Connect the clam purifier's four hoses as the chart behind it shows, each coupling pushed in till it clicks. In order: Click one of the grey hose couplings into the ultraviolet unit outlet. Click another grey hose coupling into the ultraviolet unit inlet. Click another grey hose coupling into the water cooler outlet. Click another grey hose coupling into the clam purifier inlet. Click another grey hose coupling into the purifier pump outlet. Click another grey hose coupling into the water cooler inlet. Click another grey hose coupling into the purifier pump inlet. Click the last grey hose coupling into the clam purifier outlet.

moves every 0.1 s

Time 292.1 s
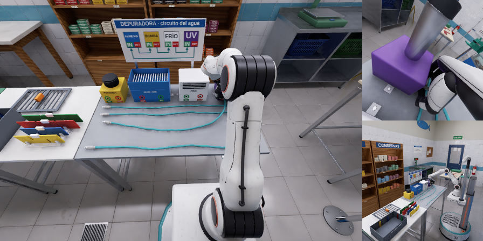C552 R565662419500600506600500503012t524543654i525589657m509563590r486561581l468559572e532551317 E498552

Rt500495500m500497511r500499506l502497508
Rm500498511r500495507l501498505
Rm500500508r500496506l502496505
Rm500501505r500498506l501498504
Rr500501505
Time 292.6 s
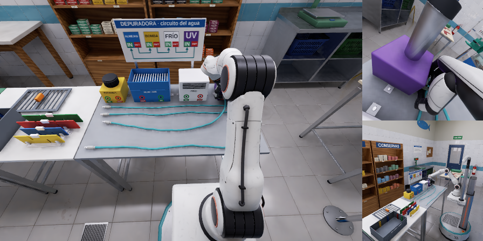C552 R565662419500600506600500503017t524540654i524594657m509562604r486556590l470554581e532551317 E498552

Rt501501501i500499500r500500503l501500502
Rr500500502l501501502
hold
Rl500501502
Rm500500501
R500496498
R500493496
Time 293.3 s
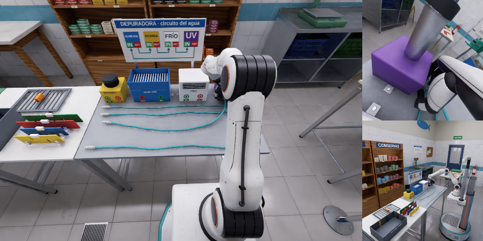C552 R565661419500600506600500503016t525541655i524593657m509562605r486557594l470555585e532551317 E498552

R501489492500501500500
R502487487500504500500
R503486479500509499500
R505488471500514499500
R506493465500518499500
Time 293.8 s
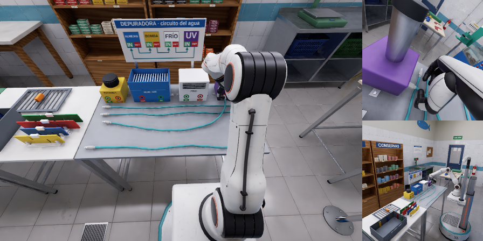C552 R567655408502600507599499487016t525541655i524593657m509562605r486557594l470555585e532546311 E498552

R508497461500522499500
R509499459500524499500
R509499458500525499500
R509500458500525499500
R509499458500524499500
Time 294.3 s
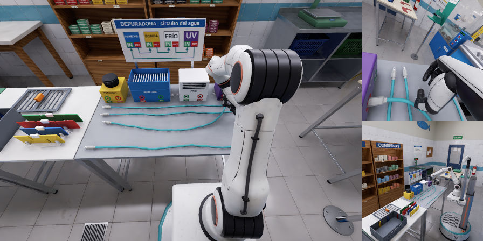C552 R572655386506600508583499445016t525541655i524593657m509562606r486557594l470555585e533542305 E498552

R509499458499525499500
R508499458499525499500
R509500458500525499500
R509499458500525499500
R509500458500525499500
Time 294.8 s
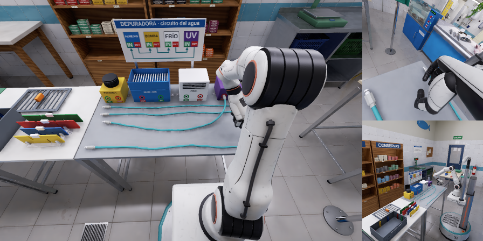C552 R576655365511599506553499415016t525541655i524593657m509562606r486557594l470555585e537539299 E498552

R509500459500524500500
R509500458499524500500
R509500459499524499500
R508504466500521499500
R506508472500517500500
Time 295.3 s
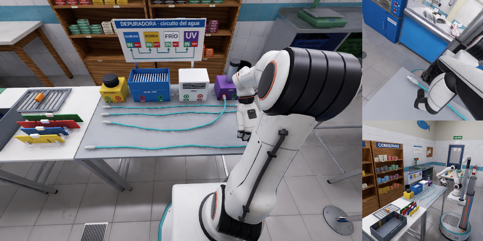C552 R581656343514599502509501400016t525541655i524593657m509562606r486557594l470555585e541536292 E498552

R504512480499512500500
R503513488499507500500
R502511495
R501508498500501500500
hold
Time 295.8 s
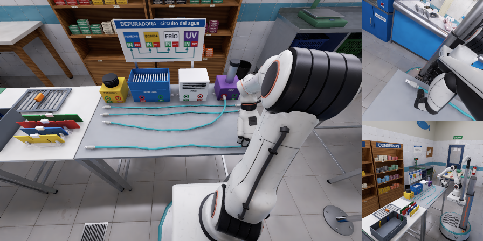C552 R582662338514599500499501400016t525541655i524593657m509562606r486557594l470555585e543537293 E498552

hold
hold
R503502499
R507506498
R511510497500499500500
R513513497
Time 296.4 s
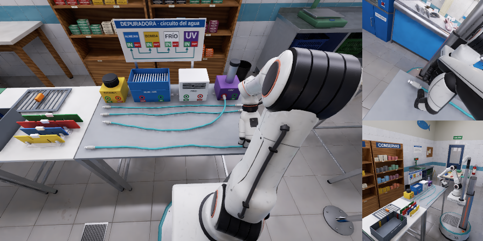C552 R585665338514599501500501400016t525541655i524593657m509562606r486557594l470555585e544538295 E498552

R511513497
R507510498
R503507499
R501504499
hold
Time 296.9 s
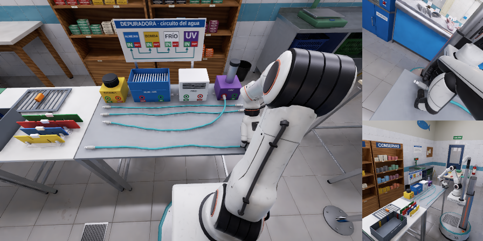C552 R588670337514599500500500400016t525541655i524593657m509562606r486557594l470555585e547539298 E498552

hold
hold
R500501500
R500502500
R500503499
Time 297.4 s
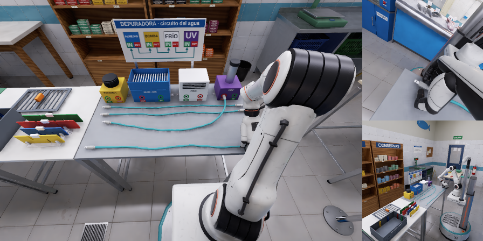C552 R588671337514599501500501400016t525541655i524593657m509562606r486557594l470555585e547540298 E498552

R500503499
R500503499
R500499499
R500499499
hold
hold
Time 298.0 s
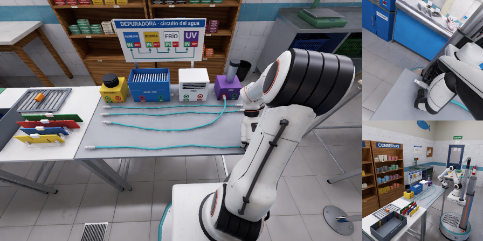C552 R588672337514599501500501400016t525541655i524593657m509562606r486557594l470555585e547540298 E498552

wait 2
Ri500499500
Rt500505500i501495500
hold
Ri501495500
Rt500502500i500495500
Ri500495500
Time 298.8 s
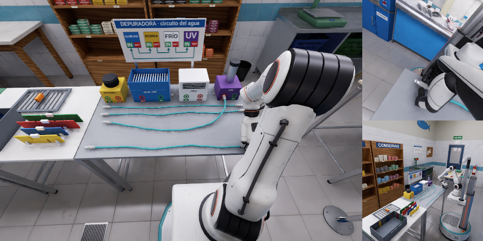C552 R588672337514599501500501400007t525546655i525586657m509562606r486557594l470555585e547540298 E498552

Rt499502500i500495500
Rt500503500i501494500
Rt500501499i500498499
Rt501505497i501495496m500500497r500501497l500500497
Rt501509495i501492494m500499495r500500496l501501496
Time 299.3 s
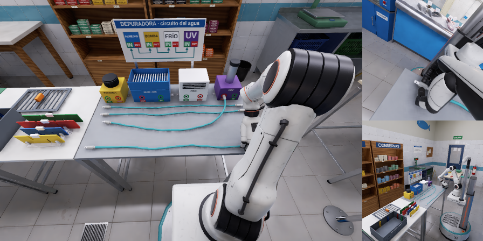C552 R588672337514599501500501400005t524546655i526583657m509562605r486557593l470556584e547540298 E498552

Rt501510495i502491495r500500496
Rt501510496i502491496m500500495r500500496l501501496
Rm500500495r500500496
Rt501509497r500501496l501501497
Rm500500496r500501496l500501497
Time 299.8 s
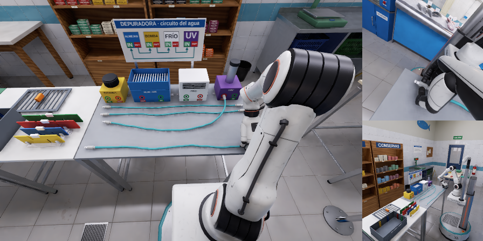C552 R588672337514599501500501400003t525548654i526582656m509561596r486558586l470557578e547540298 E498552

R500498500m500500496r500501496l500501497
R500496500
R499492500500499500500m500501496r499501496l500501497
R499487500500498500500
R499484503500496499500
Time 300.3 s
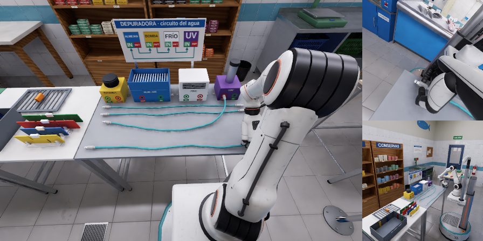C552 R588667337514599501503501400003t525548654i526582656m509562591r486559581l469559573e546539296 E498552

R499485507501493498500m500502498r500502499l500501499
R499487511501488498500
R498490514501484497500
R498493517502481496500
R498493518502480496500
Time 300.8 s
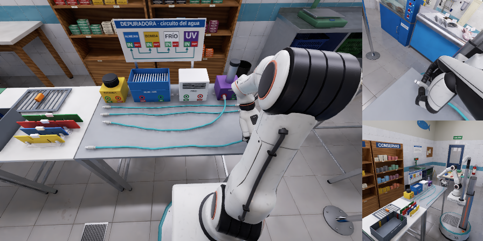C552 R587662345518598508530502405004t525548654i526582656m509564589r486560580l469560573e541536292 E498552

R498493518502480497500
R498494518502480497500
R498494519502480496500
R498493518503480496500
R498493519503480496500
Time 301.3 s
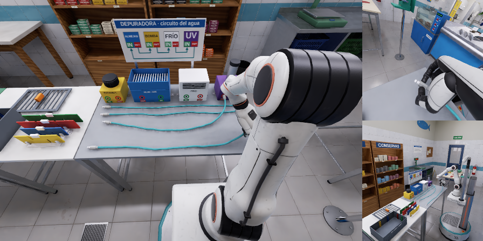C552 R587659355519597517561502421004t525548654i526582656m509564589r486560580l469560573e537534288 E498552

R498494520502480497500
R498496523503481497500
R498497527503481498500
R498499532503481499500
R498501536504481500500
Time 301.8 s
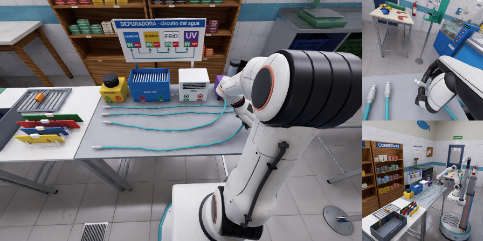C552 R585657373514595529588501452004t525548654i526582656m509564589r486560580l469560573e535533286 E498552

R497502538504481501500
R497502540504481501500
R498502540504482501500
R498503539504483501500
R498503538504484501500
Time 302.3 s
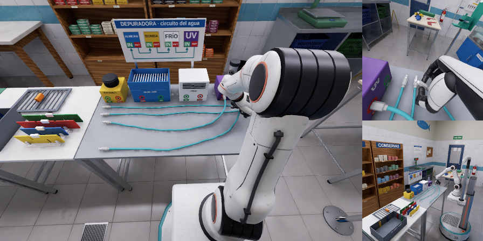C552 R583659395501593536599505484004t526548654i526582656m509564589r486560580l469560573e536536292 E498552

R499504535503485500500
R500504531502488500500
R500504526501491500500
R500503518501493500500
R501501511502496500500
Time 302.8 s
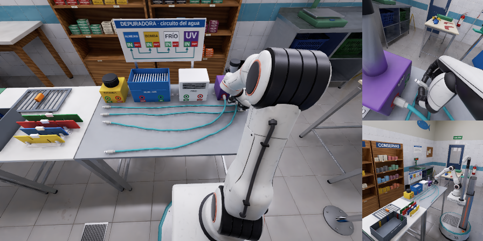C552 R582662410494593537600505504004t526548654i526582656m509564589r486560580l469560573e539539299 E498552

R501500505502498500500
hold
hold
hold
hold
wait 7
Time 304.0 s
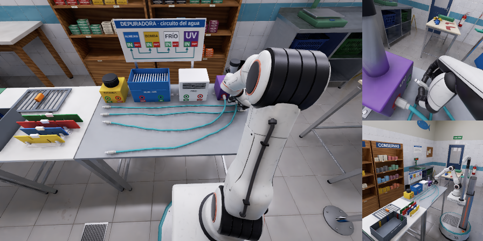C552 R582662411494592538600505504004t526548654i526582656m509564589r486560580l469560573e539540300 E498552

hold
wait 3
R501499500497499500500
R501499500494498500500
R501499501489497499500
R501499502486496498500
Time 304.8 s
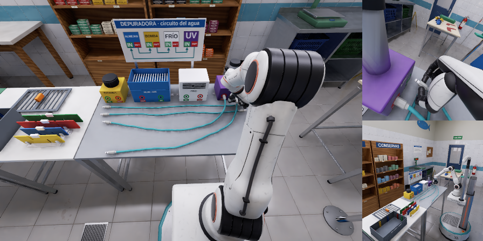C552 R583662411494596526600504507004t526548654i526582656m509564589r486560580l469560573e539541302 E498552

R501499503484495499500
R501500502484496499500
R501500502488497499500
R500500501492497499500
hold
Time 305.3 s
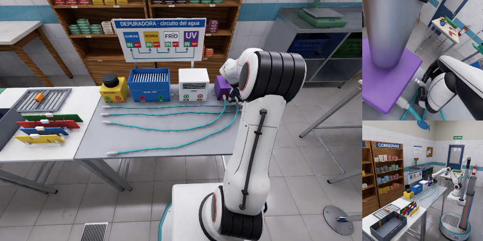C552 R583662410495600504599505512004t526548654i526582656m509564589r486560580l469560573e540546310 E498552

hold
hold
hold
hold
hold
hold
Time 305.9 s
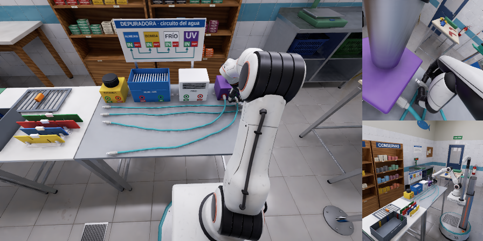C552 R583662410495600504599505512004t526548654i526582656m509564589r486560580l469560573e540546310 E498552

hold
hold
hold
hold
hold
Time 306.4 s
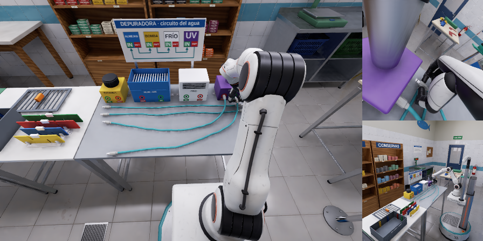C552 R583662411495600504599505512004t526548654i526582656m509564589r486560580l469560573e540546310 E498552

hold
hold
hold
hold
R500499502
R500499505
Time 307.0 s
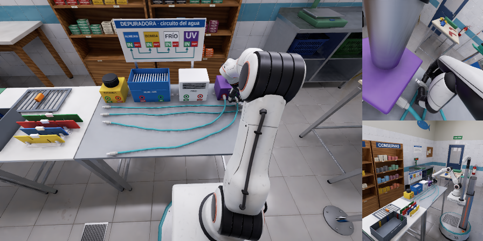C552 R583662411495600504599505512004t526548654i526582656m509564589r486560580l469560573e540546310 E498552

R500500507
R499499508
R499499506
R500499505
R500499503
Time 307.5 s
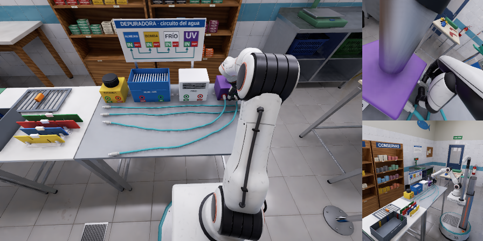C552 R583663415495600504599505512004t526548654i526582656m509564589r486560580l469560573e540549313 E498552

R500499502
hold
hold
hold
hold
